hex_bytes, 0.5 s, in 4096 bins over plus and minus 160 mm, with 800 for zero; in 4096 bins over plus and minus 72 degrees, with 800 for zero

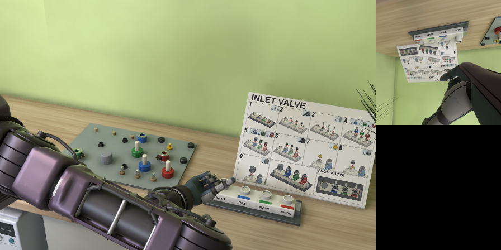R 126 610 781, 88 -39 27, 4 65 76, 61, tips 13 -11 103, 13 89 104, 5 37 63, -8 34 56, -18 33 50. Base. Camera 877, 2 51 86, 100 -5 0

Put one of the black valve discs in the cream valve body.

825A0AA0A849C84A893EF800800800800800800800800800800800800800800800800800800
